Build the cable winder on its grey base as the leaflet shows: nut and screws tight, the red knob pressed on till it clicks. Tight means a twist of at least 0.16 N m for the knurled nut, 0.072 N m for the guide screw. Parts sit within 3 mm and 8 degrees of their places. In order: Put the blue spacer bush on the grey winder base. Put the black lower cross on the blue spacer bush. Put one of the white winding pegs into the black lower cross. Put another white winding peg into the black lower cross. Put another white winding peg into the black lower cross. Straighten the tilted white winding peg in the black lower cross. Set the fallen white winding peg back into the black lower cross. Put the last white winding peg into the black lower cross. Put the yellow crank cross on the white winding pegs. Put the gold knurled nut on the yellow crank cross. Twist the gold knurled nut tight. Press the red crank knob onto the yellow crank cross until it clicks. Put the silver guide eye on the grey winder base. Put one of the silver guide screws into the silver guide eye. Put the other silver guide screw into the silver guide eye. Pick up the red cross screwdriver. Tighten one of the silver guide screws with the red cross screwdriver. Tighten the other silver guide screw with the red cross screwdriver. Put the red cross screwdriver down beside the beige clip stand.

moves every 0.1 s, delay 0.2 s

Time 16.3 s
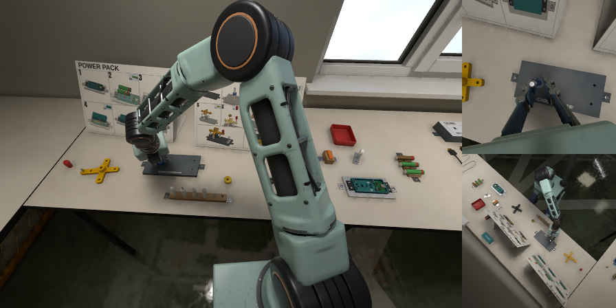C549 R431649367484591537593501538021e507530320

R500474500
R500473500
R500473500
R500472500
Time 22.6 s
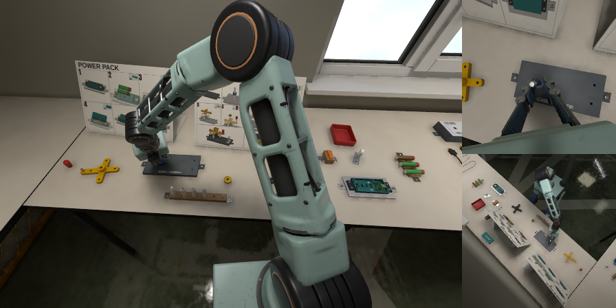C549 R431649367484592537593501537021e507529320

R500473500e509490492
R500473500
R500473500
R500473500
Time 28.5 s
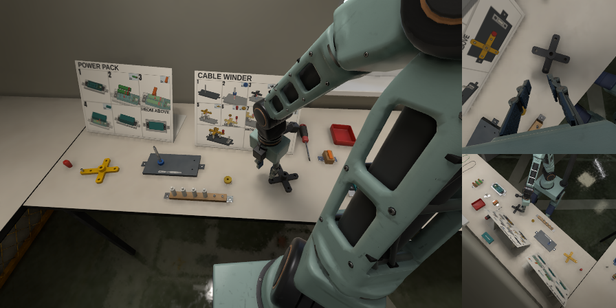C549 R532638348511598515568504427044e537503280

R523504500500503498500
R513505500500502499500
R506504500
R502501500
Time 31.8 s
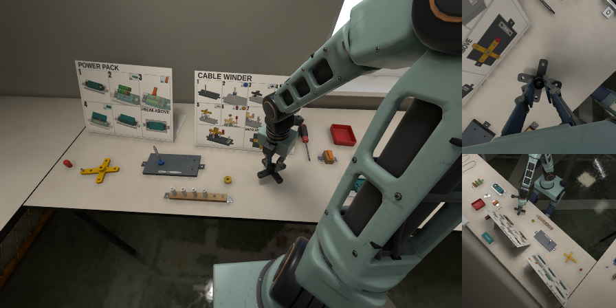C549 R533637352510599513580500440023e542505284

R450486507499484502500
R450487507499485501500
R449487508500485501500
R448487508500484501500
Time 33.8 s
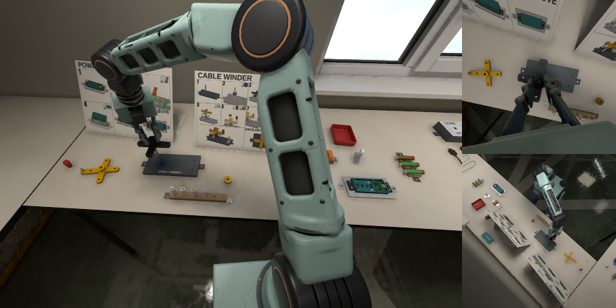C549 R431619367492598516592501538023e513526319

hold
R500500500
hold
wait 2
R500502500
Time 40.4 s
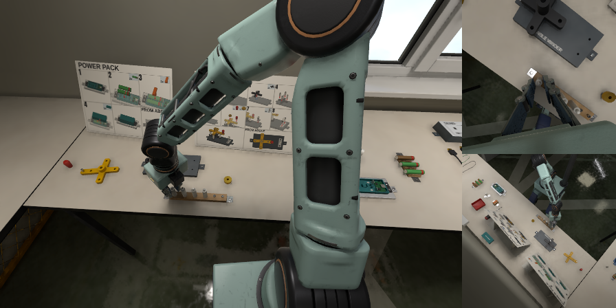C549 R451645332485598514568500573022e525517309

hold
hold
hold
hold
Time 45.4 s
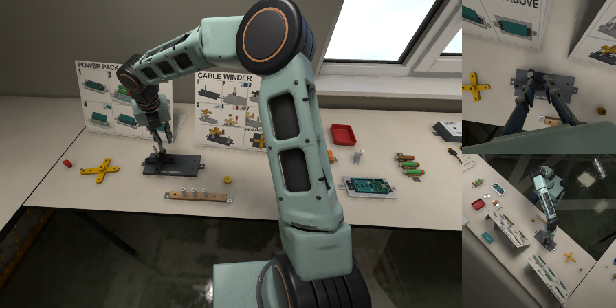C549 R440629375493598519595501531022e515530323

R534500486499498499500
R525502493498498499500
R516504496498499499500
R507504498
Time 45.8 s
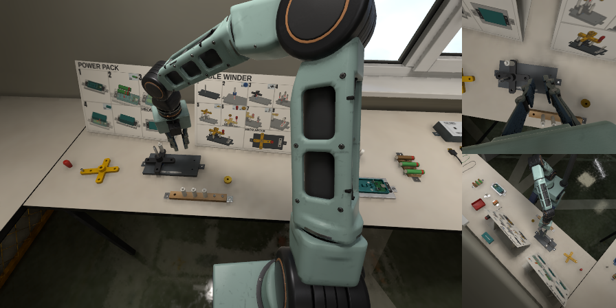C549 R455629368492598520595501533022e527520314

hold
hold
B499502500
B498506500
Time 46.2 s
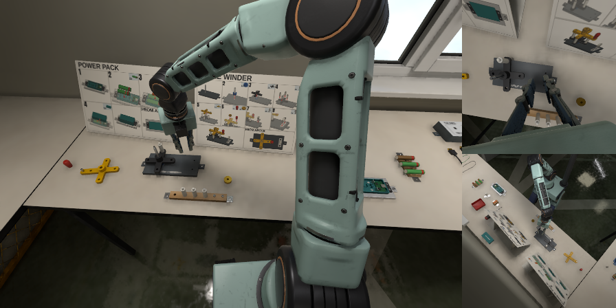C549 R458630367493598519594501533022e529519313

B495512500
B492518500
B490523500
B488528500
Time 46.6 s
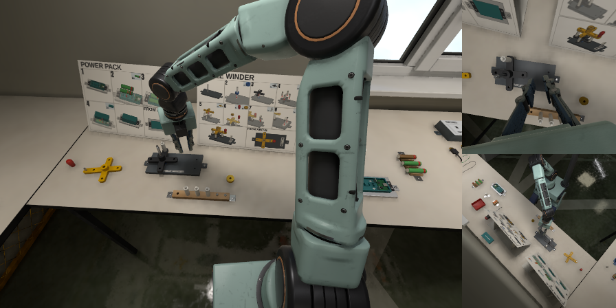C549 R458630367493598518594501533022e530520314

B486532500
B485534500
B485534499
B485534499
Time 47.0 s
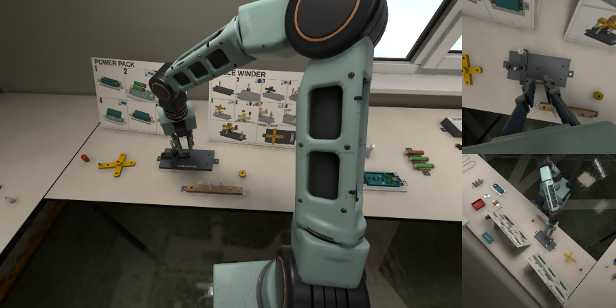C549 R458630367493598518594501533022e531520315

B486533500
B487531500
B488527500
B490523500
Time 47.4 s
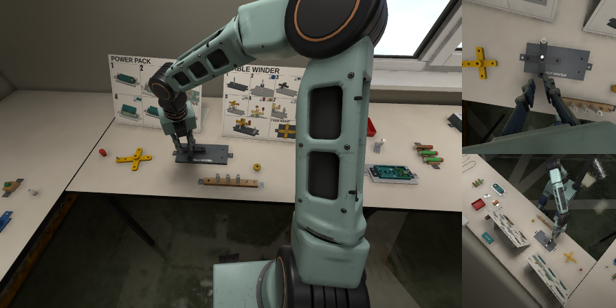C549 R458630367493598519594500533022e531519315

B492518500
B494513500
B497506500
hold
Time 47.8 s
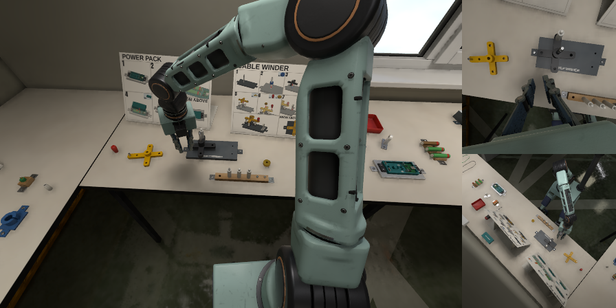C549 R458630367493598518594500533022e530519314

hold
hold
hold
R506500497501504500500
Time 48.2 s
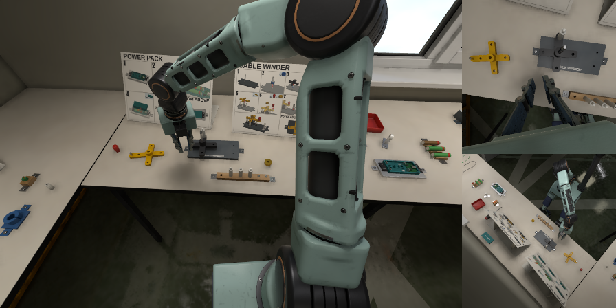C549 R458630367493598518594500533022e529519314

R514499493501509500500
R526498486502513499500
R536498481503516499500
R544498476504518500500
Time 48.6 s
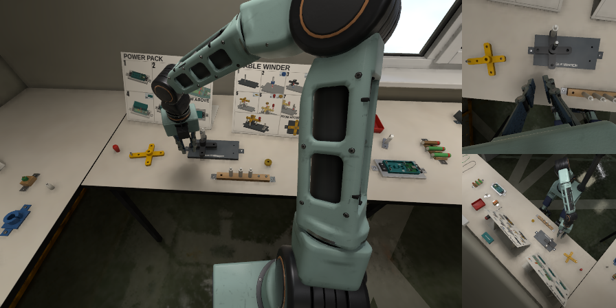C549 R462630365495598520597500524022e529517311

R547499475503518500500
R546501476503516500500
R543502478503515500500
R537504482502512500500
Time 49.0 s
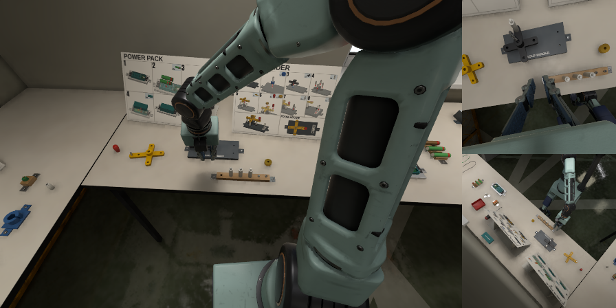C549 R482629355501596526600500498022e531507293

R529507488502509500500
R518509494501506499500
R509508498500503499500
R503505500
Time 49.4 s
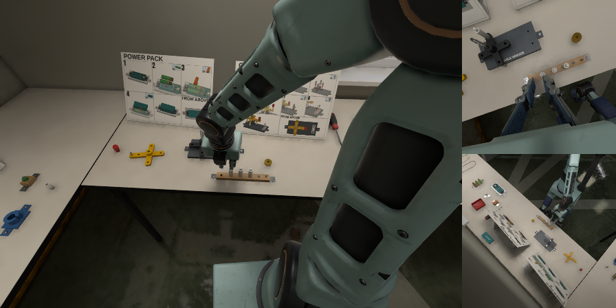C549 R496632348505595530598501481022e530503277

R501502500
hold
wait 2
R500508503
R501516505
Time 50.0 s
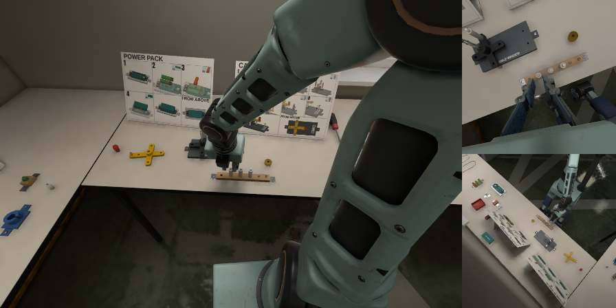C549 R498634347506595530598500480022e530503278

R501520507
R501518506
R501516505
R501512503
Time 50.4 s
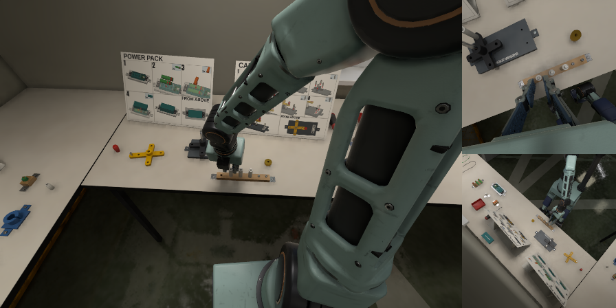C549 R498639349506595529598500480022e531505286

R500506502
hold
hold
R500500500500500500478
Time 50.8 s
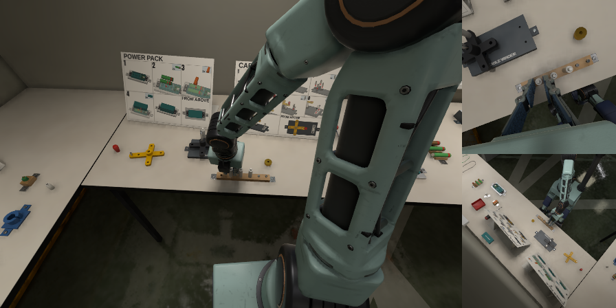C549 R498645351506595529598500480022e531507292

hold
hold
hold
hold
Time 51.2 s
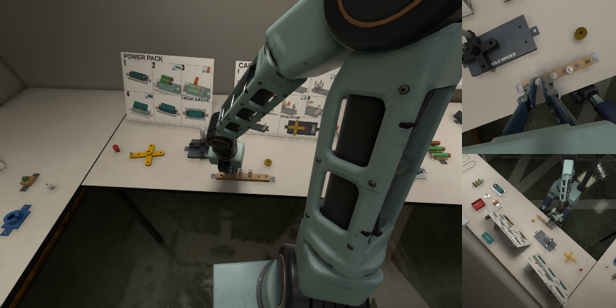C549 R498645351506595529598500480014e531507292

hold
hold
hold
R499490501500499500500
R496481504500498500500
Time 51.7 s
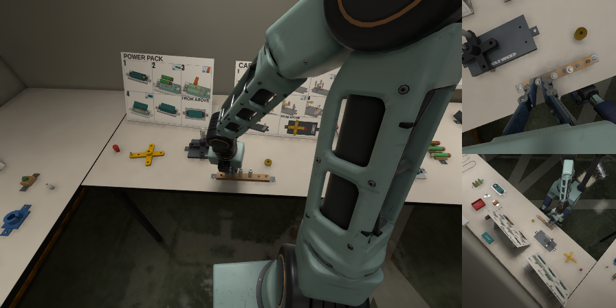C549 R498645351506595529598500480013e531507292

R485483513500496499500
R473490523499493498500
R461494528499492499500
R455493527501493500500
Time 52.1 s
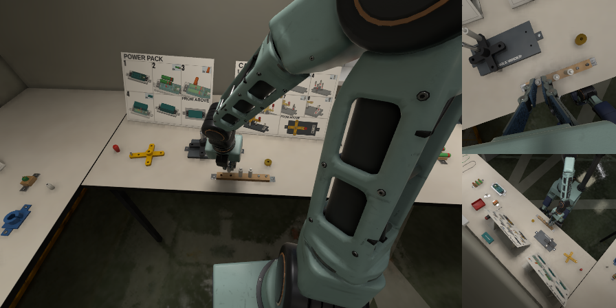C549 R496639354506595530599500483013e531506291

R453491528502492500500
R454490529501491500500
R459491532500491501500
R464493535500490502500
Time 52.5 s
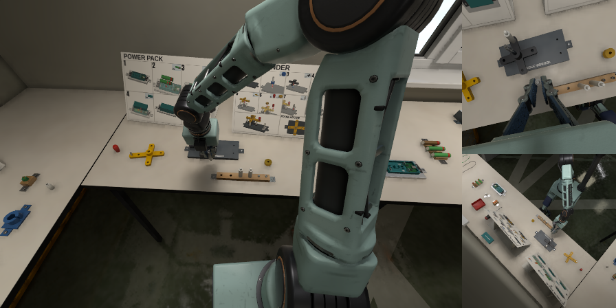C549 R477636366504595530600498495013e528513304

R473499534501490501500
R483504529501492501500
R491506519501495501500
R497507511501497500500
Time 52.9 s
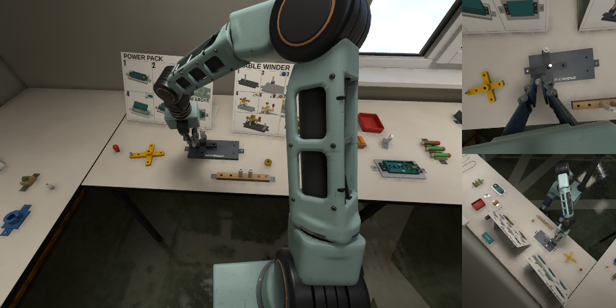C549 R462633380499596529600498509013e525522316

R499505505
hold
R500500500
hold
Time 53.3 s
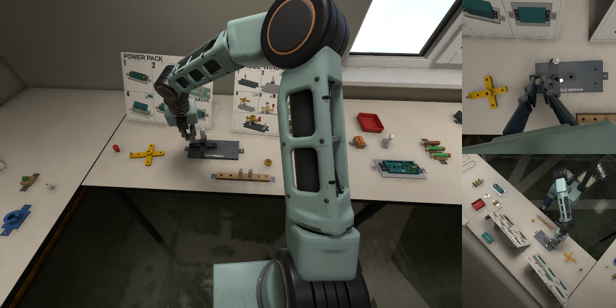C549 R459636386497595530599498515013e524526321

hold
R501500500499500502500
R501501500499500504500
R501502500
R501502499
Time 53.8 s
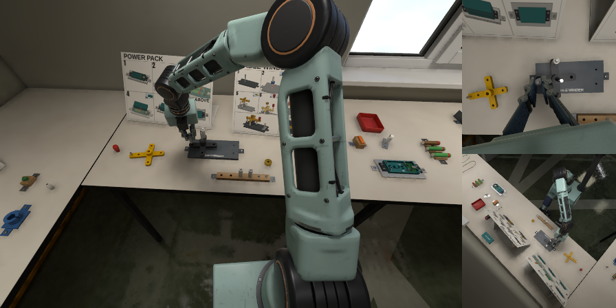C549 R459636387496595529599499515013e524526321

R500504500
R500506500
R500506500
R500505500
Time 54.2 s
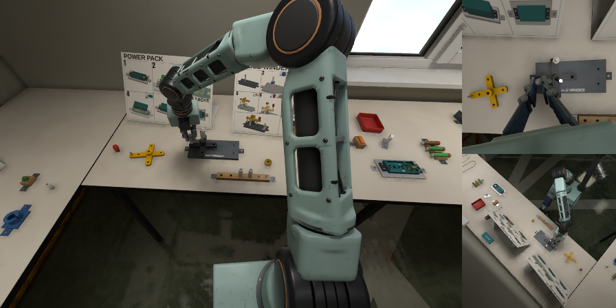C549 R459637386494595529599502515013e526526321

R500503500
hold
hold
R500500500500499500514
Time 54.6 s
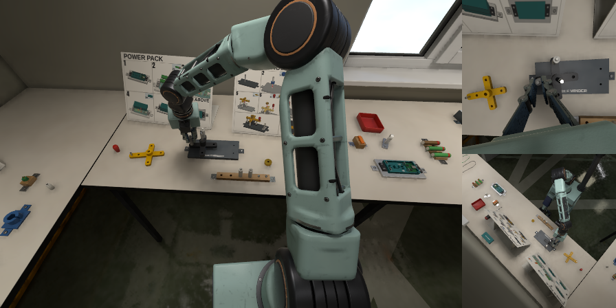C549 R459639386494596529599502515013e525527322

R500500500500500500509
hold
hold
R500498500
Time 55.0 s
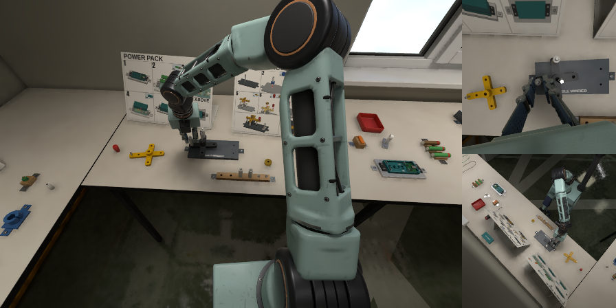C549 R459639386494595529599502515022e525527322

R501489497
R502480493
R503478489500502500500
R506482486500506501500
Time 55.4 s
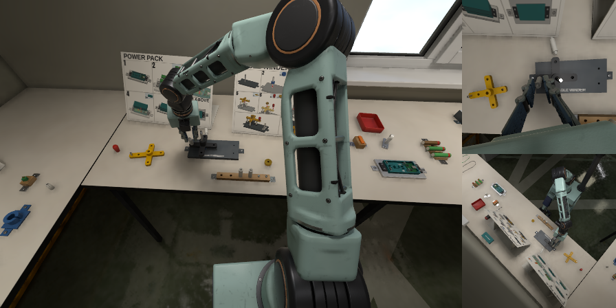C549 R459636385494595529599502515022e526526321

R513492479499511502500e507485482
R523501472498515502500
R535506470499516502500
R542506470500515501500
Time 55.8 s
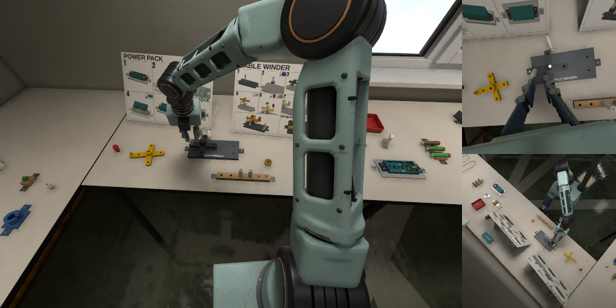C549 R464630378495595529600504503022e528520314

R546504472499513500500
R548502472499511499500
R547501472499508498500
R546501472499506497500
